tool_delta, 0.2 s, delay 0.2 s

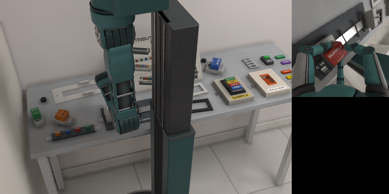R -108 1089 1264, 56 81 17, 65 -30 -70, 46, tips 0 -35 152, 19 11 148, -31 18 151. Base. Camera 1159, -1 64 77, 100 2 0

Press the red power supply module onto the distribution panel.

R503501495500500500507t500499500i509505502m499501501 B500500500
